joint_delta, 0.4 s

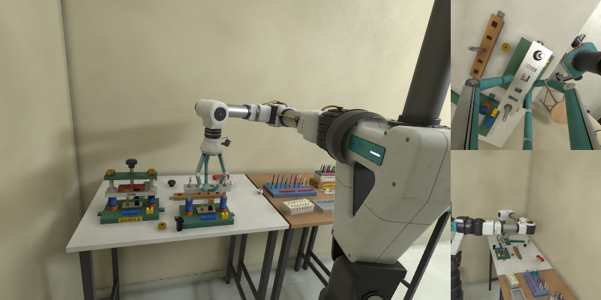R joints 85 78 -82 117 -92 93 110, 400 -333 136, 0 -2 -100, -33 94 -2, 38, tips 0 -36 199, 14 14 197, -12 15 197. Torso joints 359. Base. Camera 322 417 515, 3 -96 -28, -99 -7 10

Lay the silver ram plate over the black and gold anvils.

R461501483502464453503485t500526494i498483496m502480496 B500500500
